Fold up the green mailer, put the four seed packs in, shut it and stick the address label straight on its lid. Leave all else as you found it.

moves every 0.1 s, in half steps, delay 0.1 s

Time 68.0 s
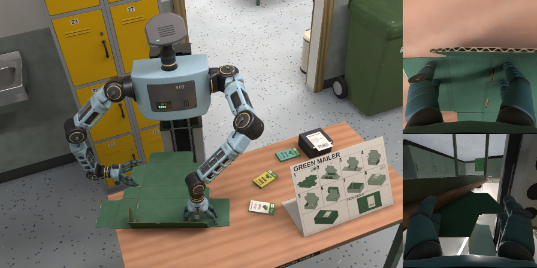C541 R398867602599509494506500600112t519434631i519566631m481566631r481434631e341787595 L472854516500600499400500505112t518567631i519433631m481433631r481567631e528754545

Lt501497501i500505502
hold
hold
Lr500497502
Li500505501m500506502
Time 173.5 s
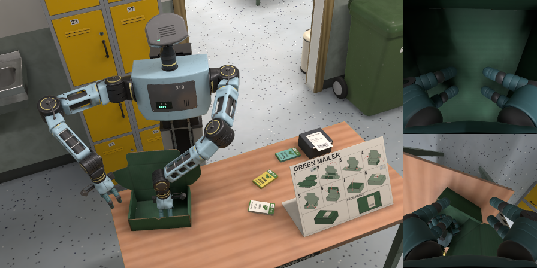C541 R383822525513599503443505582065t519460624i519541624m481540624r481460624e332744579 L437858528500600500502500400037t519526611i519474611m481473611r481526611e499762546

R475486523507546496500t500496506i500504506m500504506r500496506
R475486523507546494500
R476486525505546495500t500496502i500504502m500504502r500496502
R478488525505548495500m500503501
R481488528505546497500t500497501i500503501m500503501r500497501
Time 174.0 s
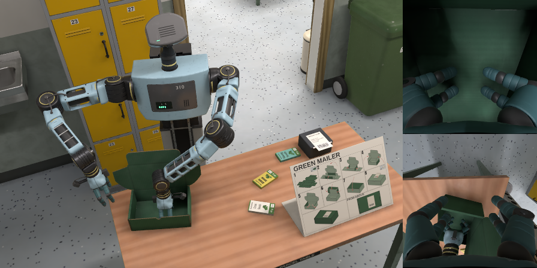C541 R378819530518598502473503596076t519454631i519546631m481546631r481454631e328745589 L437858528500600500502500400037t519526611i519474611m481473611r481526611e499762546

R483490536505540497500i500502500
R488490547505532497500t500499500
R503492557503520497500
R524496560
R552498540
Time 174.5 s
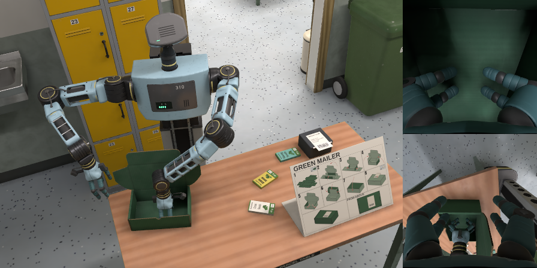C541 R376817539521598500498501600080t519452631i519548631m481548631r481452631e326747601 L437858528500600500502500400037t519527611i519474611m481473611r481526611e499762546

R569500517
R558500499
hold
Lt500503502
hold
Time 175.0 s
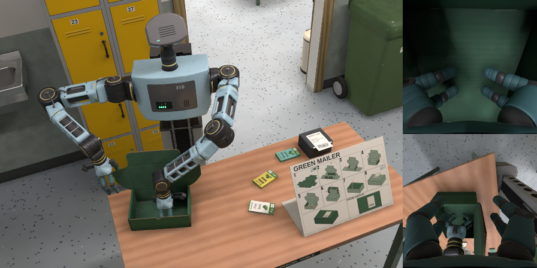C541 R386817542521598500498500600080t519452631i519548631m481548631r481452631e326747599 L437858528500600500502500400037t519526611i519474611m481473611r481526611e499762546

hold
R501502498
R501502487
R497500472500502500500 Lm500493504
R496500455
R498500447
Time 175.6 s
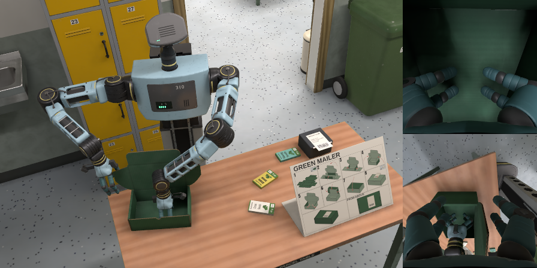C541 R385817541521598500498500600080t519452631i519548631m481548631r481452631e326746598 L437858528500600500502500400037t519526611i519474611m481474611r481526611e499762546

R506500445e511486447 Le497514505
R517500446 Lr500502501
R525500448
R533500454m500497500
R541500460m500495500
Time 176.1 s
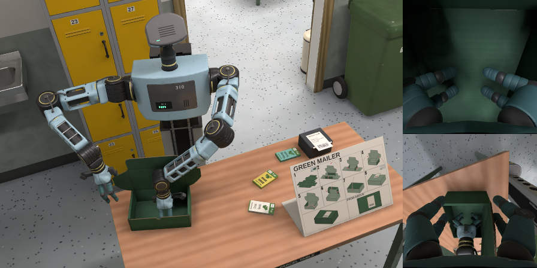C541 R387817531521598500499500600080t519452631i519548631m481552631r481452631e329744587 L437858528500600500502500400037t519526611i519474611m481474611r481526611e499762546

R547500467m500493500
R553500475m500493500
R558500485m500493500
R559498495m500493500
R559498503m500493501
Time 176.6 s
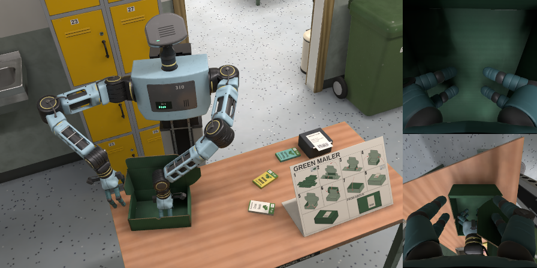C541 R395817524521598500498500600080t519452631i519548631m481550630r481452631e333742576 L437858528500600500502500400037t519526611i519474611m481473611r481526611e499762546

R556500514
R552500525
R546500533
R539500539m500502500
R533500545m500503500
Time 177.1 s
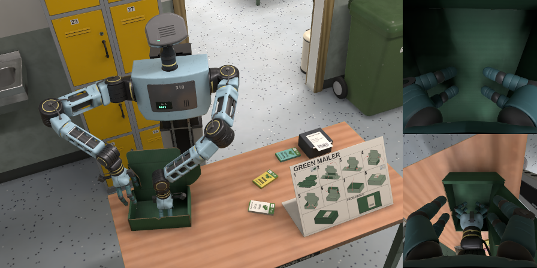C541 R406817527521598500499500600080t519452631i519548631m481542631r481452631e336742571 L437858528500600500502500400037t519526611i519474611m481473611r481526611e499762546

R524500550m500504500
R516500543m500505500
R508500529m500505500e496492507
Rm500506499e499492502 Lt500503501
Rm500506499
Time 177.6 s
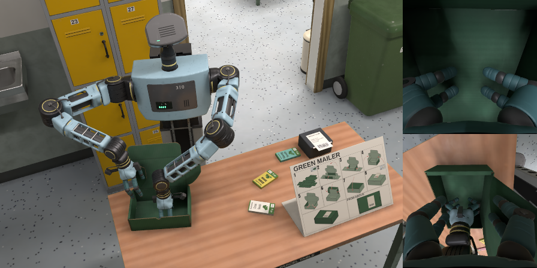C541 R411817536521598500499501600080t519452631i519548631m481544632r481452631e336742572 L437858528500600500502500400037t519526611i519474611m481473611r481526611e499762546

Rm500506499
Rm500506499
hold
hold
Rm500505500
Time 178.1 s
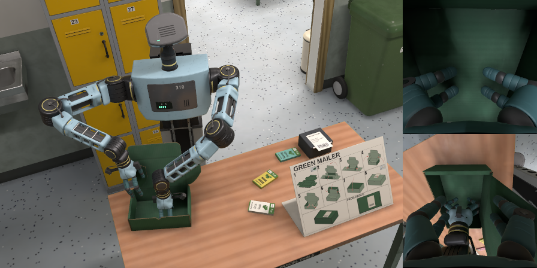C541 R411817536521598500499500600080t519452631i519548631m481548631r481452631e336741572 L437858528500600500502500400037t519526611i519473611m481473611r481526611e499762546

R497500490
R493500467
R485502444
R474502433
R460502434m500501499
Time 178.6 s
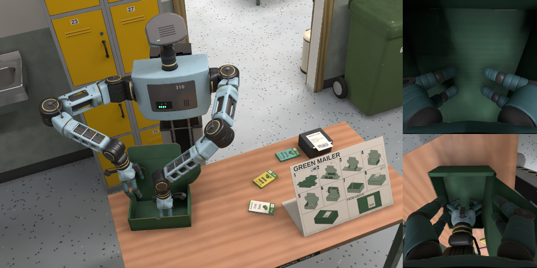C541 R410817532521598500499500600080t519452631i519548631m481550631r481452631e336741571 L437858528500600500502500400037t519526611i519474611m481473611r481526611e499762546

R448500444
R438500453m500499499
R431500460m500499500
R429500465m500498500 Li500490505
R427502468m500498501
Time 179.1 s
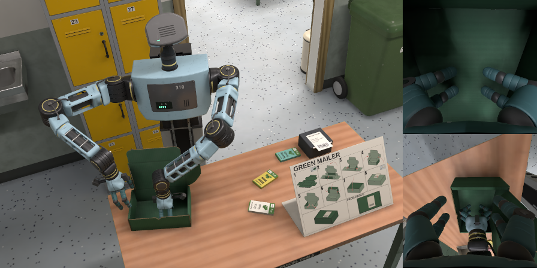C541 R399817521521598500499500600080t519452631i519548631m481550630r481452631e336742572 L437858528500600500502500400037t519526611i519473611m481473611r481526611e499762546

R439502473
R460502482
R481500493m500499500
hold
hold
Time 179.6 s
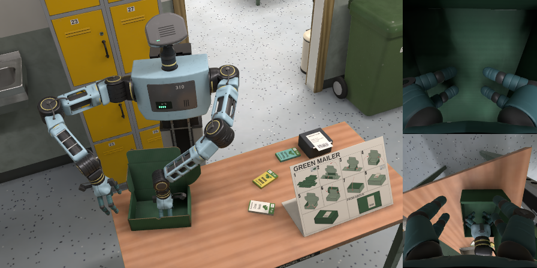C541 R388817516521598500499500600080t519452631i519548631m481549631r481452631e334743576 L437858528500600500502500400037t519526611i519473611m481473611r481526611e499762546

hold
L503488505t500503502
L503452505
L503416503498502501500m500494503
L502390499t500499500i500497502m500500501r500499500
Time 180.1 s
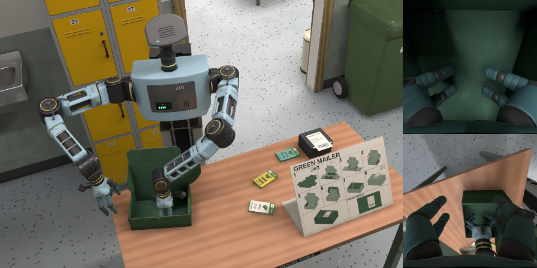C541 R388818516521598500499500600080t519452631i519548631m481548631r481452631e333743576 L437855528500600500502500400043t519528612i519469615m481470614r481527612e500761545

L514390492t500496498i500507497m500506497r500495498
R505500505498498501500 L529400478501502502500t500495498i500509496m500508497r500493498
R515504496499484502500 L552424461501502504500t500497499i500508496m500506497r500496499
R528510488497470505500t500501500r500501500 L572444452502502508500t500504503i500499500m500498501r500504503
R540512485495456505500 L581460464500500508500t500508505i500494503m500493504r500509506
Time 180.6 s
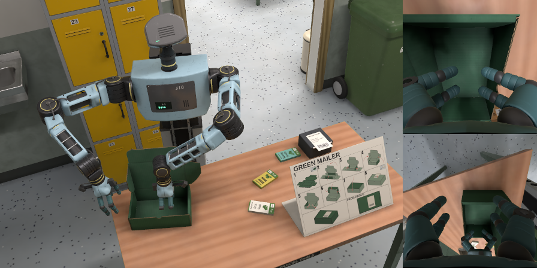C541 R389818516521598500495501600080t519452631i519548631m481548631r481452631e334743576 L442835524498600499500499400033t519524611i519475612m481476612r481522610e509748543

R543512484495452505500e534492449 L586468481501500510500t500507504r500509505
R546512486493450506500 L582470499500500508500t500508505i500491505m500491505r500510506e586474512
R542512487493450506500i500499500m500499500 L581470509500500508500t500507506i500491507m500491507r500510507e588474518
R543512489493450506500 L580470512500500508500t500507506m500492506e585472523
R541514489495450503500 L580472512500500508500t500505505i500494507m500494507r500506507
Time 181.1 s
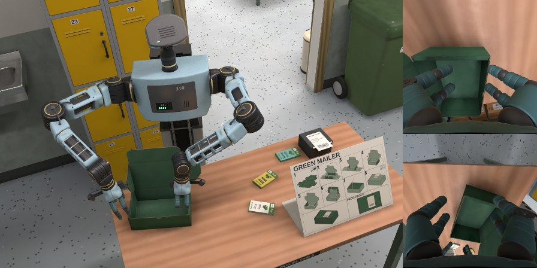C541 R397820512516599503462503592079t519453631i519548631m481548631r481452631e340741566 L459828521492600499500499400056t519536619i519464619m481464619r481536619e527742544

R544514492495450503500 L580472512501500510500t500504507i500495507m500495507r500505507
R542514495493450504500t500501500i500498500m500499500 L580472512500500508500t500504507i500495508m500495508r500505508
R542512501493450506500i500499500r500501500 L580470514500500508500t500504507i500496507m500496507r500504507
R541512506493452506500 L578470521500500508500t500505505i500495505m500495505r500505505
R539512508495452505500 L576470538500500508500
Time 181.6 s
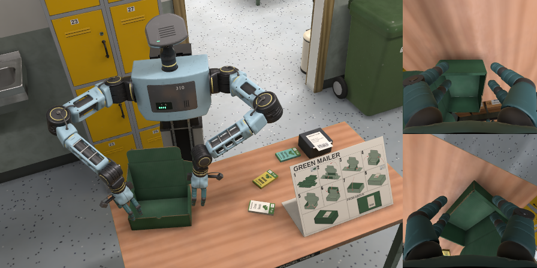C541 R405823510511599504432504573077t519453631i519547631m481547631r481453631e346742559 L475822523485599499500499400071t519544629i519456629m481456629r481544629e546738551

R539512512495450503500 L574472559502500508500t500504501i500496501m500496501r500504501
R538512517495450503500 L559476580502500508500t500502500
R537512521493450504500 L539482591r500501500
R537514523493450506500 L505488590
R536514526493450506500t500501500i500498500m500499500 L478496578e505492505
